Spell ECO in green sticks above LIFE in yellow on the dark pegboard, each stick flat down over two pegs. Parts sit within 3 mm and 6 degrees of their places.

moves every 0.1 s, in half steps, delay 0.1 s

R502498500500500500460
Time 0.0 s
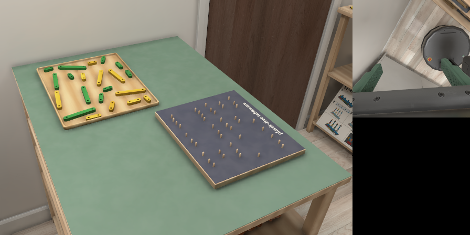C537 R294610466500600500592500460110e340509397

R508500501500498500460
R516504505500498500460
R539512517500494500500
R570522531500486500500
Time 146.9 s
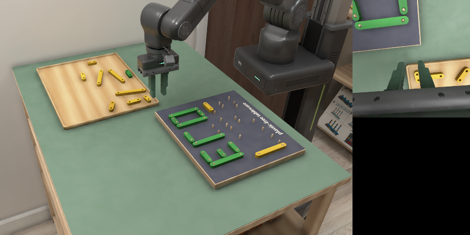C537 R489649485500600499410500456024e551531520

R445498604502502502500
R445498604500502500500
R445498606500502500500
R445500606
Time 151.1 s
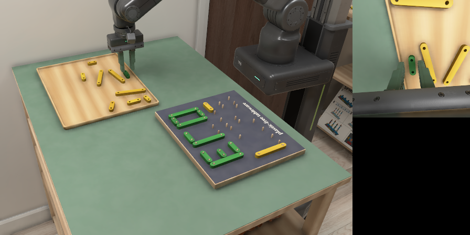C537 R462655528501600500409501458024e531536540

hold
hold
R502500502
hold
R502500502
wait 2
R502510500500500502496
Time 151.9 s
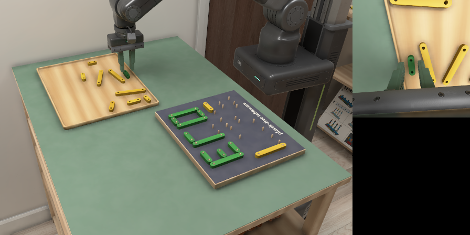C537 R462655529500600500409500458024e531536540

R502520500
R502516500
R500506500
R500510500500500500500
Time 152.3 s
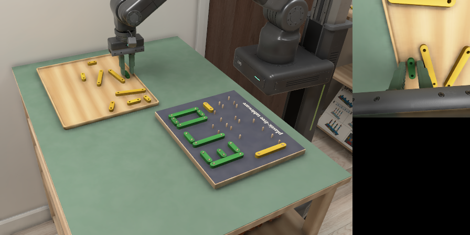C537 R462658529500600500409500458020e530537540

R502520500
R502516500
hold
hold
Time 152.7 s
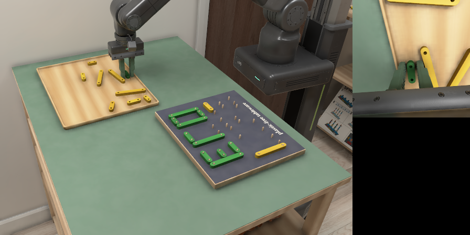C537 R462662528500600500409500458020e529539539

R502498502500500500480
hold
hold
hold
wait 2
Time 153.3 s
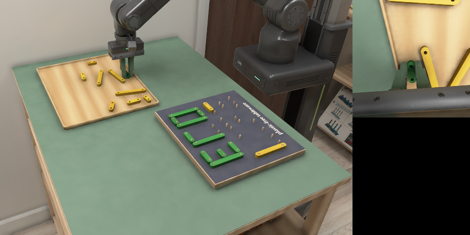C537 R462662529500600500409500458013e529539539

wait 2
R502478500
R502458500
R508452493
R517458483
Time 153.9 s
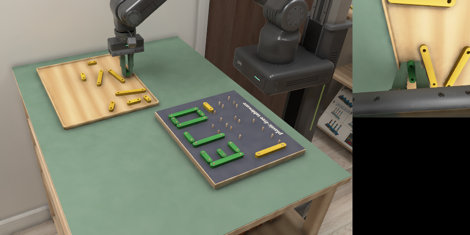C537 R462657529500600500409500458013e531537540

R539466457
R560472434500498500500
R575484419
R580494412
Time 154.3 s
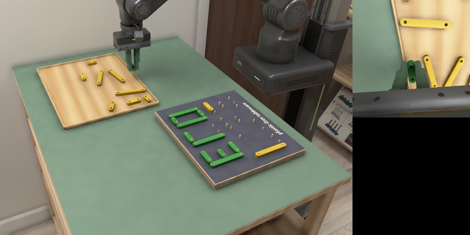C537 R470650520500600500409500458013e539531537

R580498410500498500500
R580498410
R580498410498498498500
R582500412498498498500
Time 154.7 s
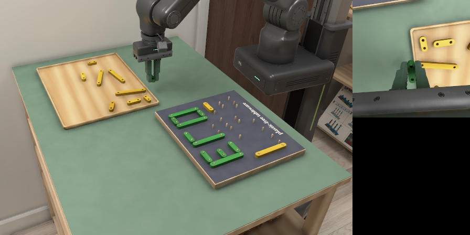C537 R487649500499600501410500457013e550527528

R582500412
R580498410500498500500
R580498410
R580500412498498500500
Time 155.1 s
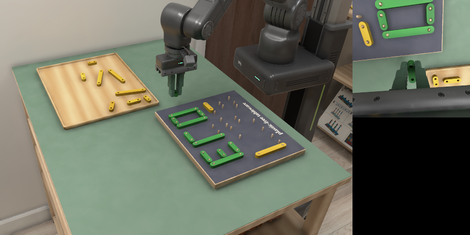C537 R505649480500600501410500456013e560527520

R580500412498496498500
R578500412
R575506419
R565510431
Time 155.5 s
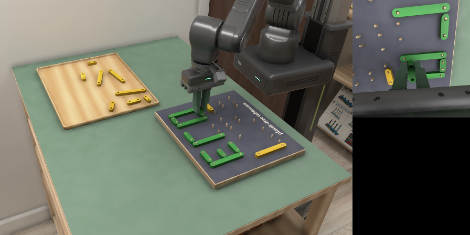C537 R523649459500600500411500454013e569528510

R543514455500498500500
R523514478
R510508493498500500500
R502502500
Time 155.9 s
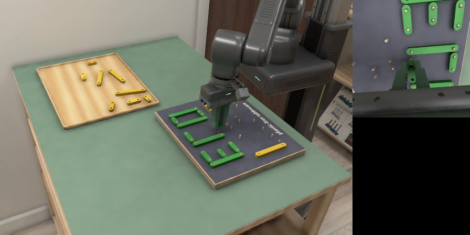C537 R533652448500600501412500453013e574532504

hold
R500498502
hold
hold
hold
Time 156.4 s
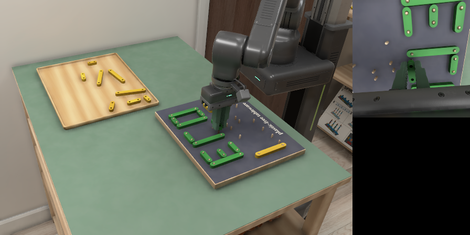C537 R533653448500600500412500453013e574532504

R500496504
hold
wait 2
R500504502
R498510502
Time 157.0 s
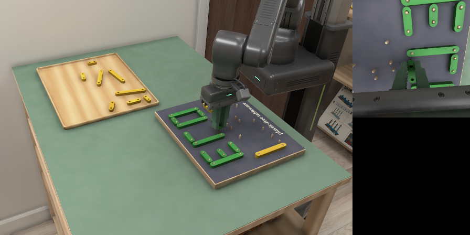C537 R533653448500600500412500453013e574532504

R498514502
R500514502
R502514504
R500518502
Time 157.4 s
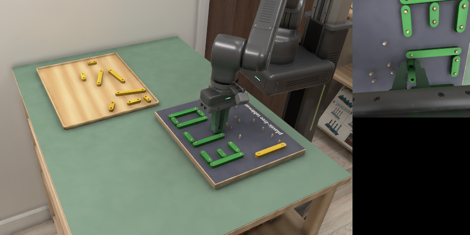C537 R533655448500600500412500453013e573533503

R500510502
hold
hold
R500498502500500500511
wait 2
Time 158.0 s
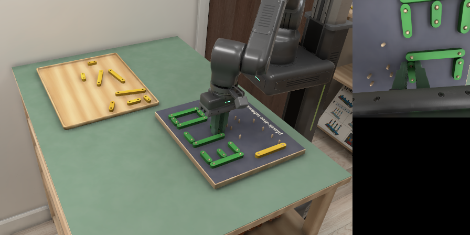C537 R533658448500600500412500453013e573534501

hold
hold
hold
R502488502
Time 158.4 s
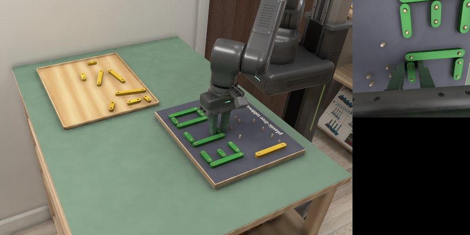C537 R533658448500600500412500453024e573534501

R502472502
R496464504
R487470509500502500500
R463478519500508500500
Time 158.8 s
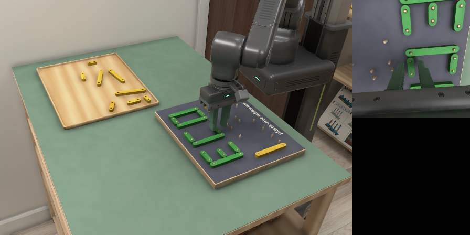C537 R532652449500600500411500454024e573532504

R432484533500514500500
R405488543500518500500
R389494550500520500500
R385498552500520500500
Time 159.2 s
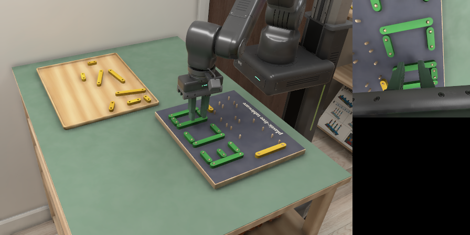C537 R515649456500600500407500464024e566532507

R385498552500520502500
R385498552500522502500
R383498552500522500500
R383498552500522500500
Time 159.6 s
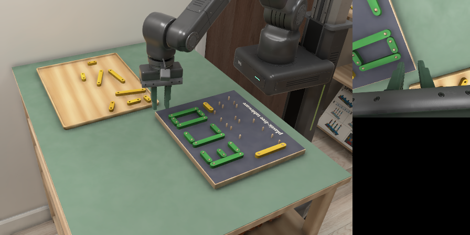C537 R489649467500600500402500479024e552536511

R385500552500522502500
R391502550500520502500
R399508545500518502500
R422514535500514502500
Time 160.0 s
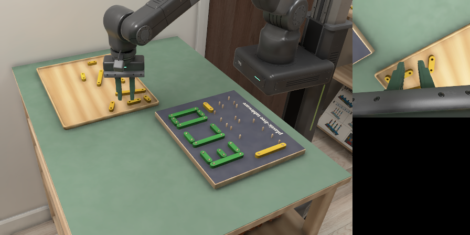C537 R464650477500600500400500495024e537545515

R455518523500508500500
R481514511500504500500
hold
hold
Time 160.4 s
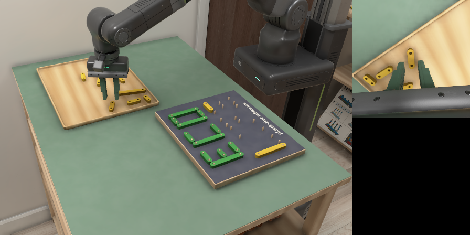C537 R455654482500600500400500501024e529552517

R502498500
hold
R502508500
R502524500
R502534502
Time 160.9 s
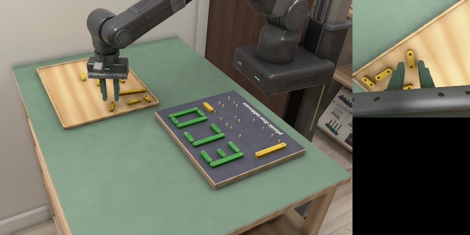C537 R455655481500600500400500501024e529552516

R502532502
R502520502
R502508502
hold
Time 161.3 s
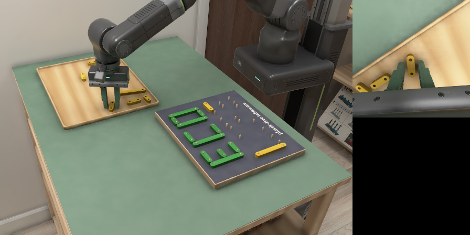C537 R455661481500600501400500501024e528556515

hold
R500498500498500500476
hold
hold
hold
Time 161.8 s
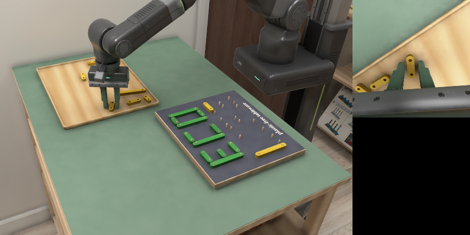C537 R455661481500600500400500501018e528556515

hold
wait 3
R502478502
R504458502
R512452499
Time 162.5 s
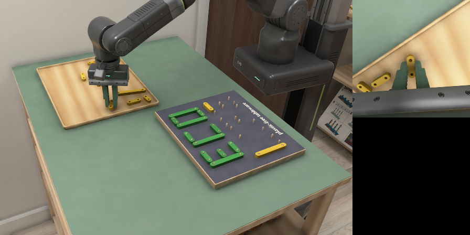C537 R455658481500600500400500501012e528555515

R526458494500498500500
R555464482500492500500
R584472472502488500500
R606482467502488500500
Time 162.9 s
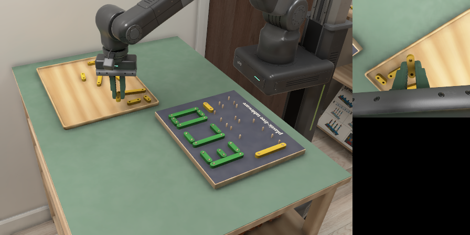C537 R464650478500600500400500497012e534547516

R616492464500486500500
R618498462500486500500
R618500462500486500500
R618500462500486498500
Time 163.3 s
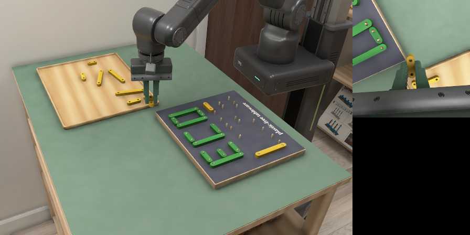C537 R489649470499600501401499487012e549537514

R618498464500486498500
R618498464500486498500
R616498462498486500500
R616498462498486500500
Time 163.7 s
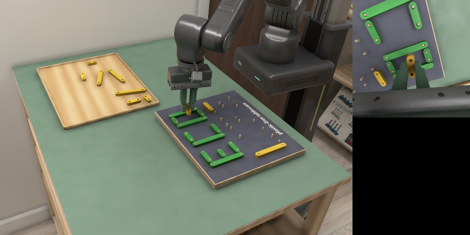C537 R515649461500600500403500476012e563530511

R618498462500486498500
R618498464500486498500
R618498464500486500500
R618500464500486500500
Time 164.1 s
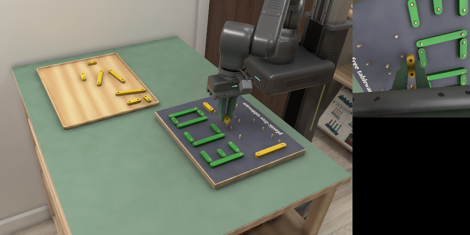C537 R541649452499600500406499466012e577527509

R616502462500486498500
R606506467500486498500
R592510472498488498500
R563514480498492498500
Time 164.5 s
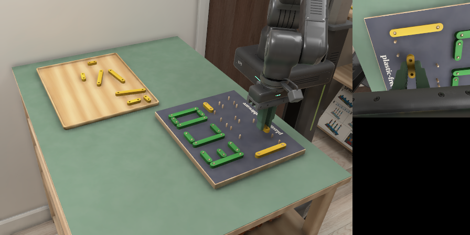C537 R565650444499600501410500456012e590527506

R533514490500496500500
R512510497
hold
hold
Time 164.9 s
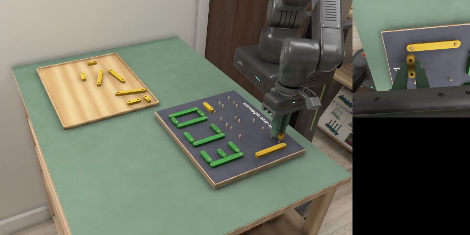C537 R572653442499600500412500453012e595528503

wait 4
R498500502
hold
hold
hold
R500502502
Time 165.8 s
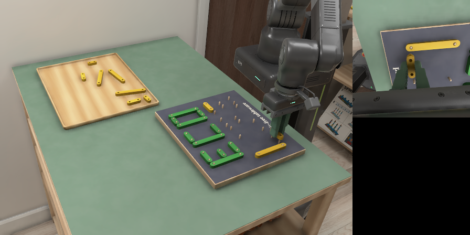C537 R571653442500600500411500453012e594528503

R500508502
R500514502
R500516502
R500516502
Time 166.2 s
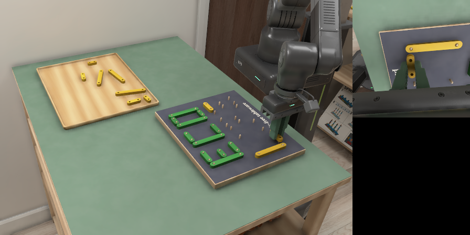C537 R572655442500600500412500453012e594529502

R500516502
hold
hold
hold
R500500502500500500511
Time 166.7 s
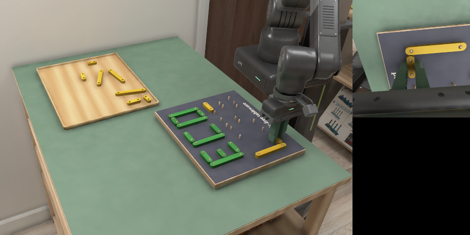C537 R572658442500600500411500453012e594530500

hold
hold
hold
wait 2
R500488502
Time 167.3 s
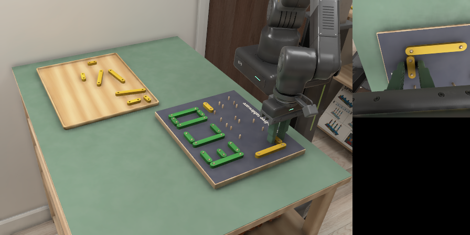C537 R572658442500600500411500453023e594531500

R500470502
R496464504
R487472511
R464480525500502500500
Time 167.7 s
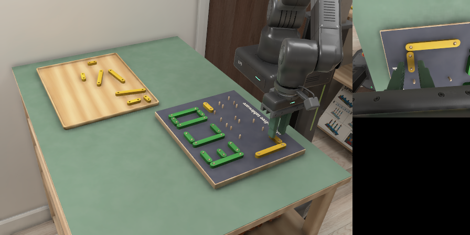C537 R571652442499600500411500453023e594528503

R435484543500506500500
R412490556500508500500
R398494565500510500500
R392498569500510500500
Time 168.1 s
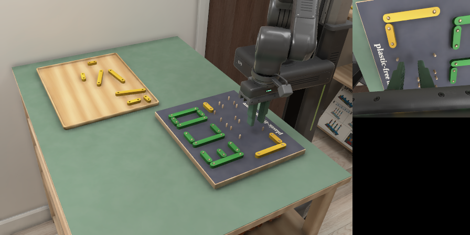C537 R555650452500600500409500458023e588525508

R392498569500510500500
R392498569500510500500
R392498569500510502500
R392498569500510502500
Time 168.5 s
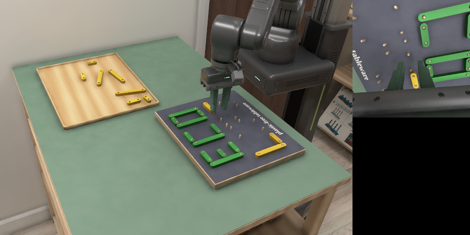C537 R531650467501600500406501465023e575524514

R392498569500510502500
R390498570500510502500
R392498569500510500500
R392500569500510500500
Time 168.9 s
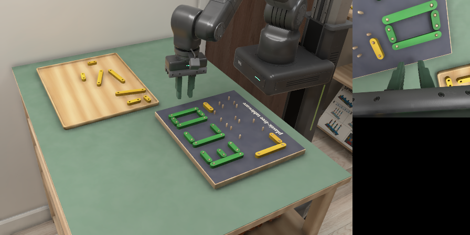C537 R507649482500600500404500472023e562525520

R392500569500510502500
R394498569500510502500
R394496569500510502500
R392498569502510500500
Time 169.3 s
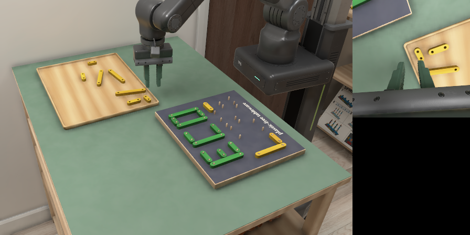C537 R483649497500600499402500480023e548529526

R392498567502510500500
R392500567500510502500
R394500569500510502500
R398504565500510502500
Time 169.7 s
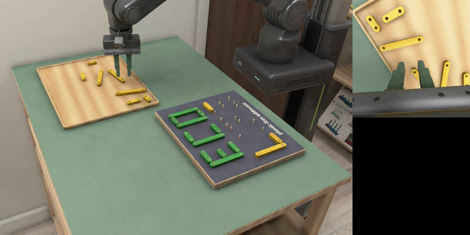C537 R458650512500600500401500487023e534537532

R406508559500508502500
R429514547500506502500
R460518529500504502500
R485514511
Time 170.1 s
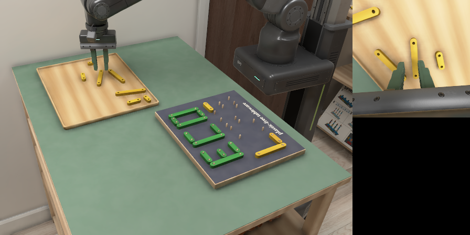C537 R440652524500600500400500493023e521548538

R496506502
hold
hold
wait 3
R504498498
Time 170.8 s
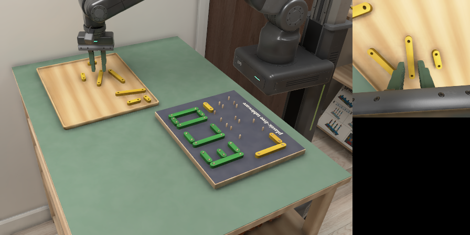C537 R439654524499600500400499493023e519550538

hold
hold
hold
R502514502
R502530502
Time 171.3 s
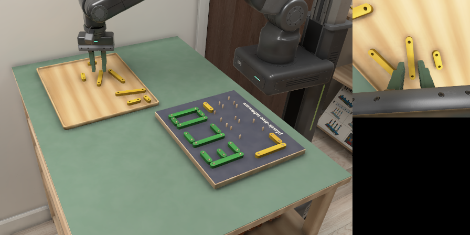C537 R439654524499600500400499493023e519550538

R502536502
R502528500
R502514500
R500502500
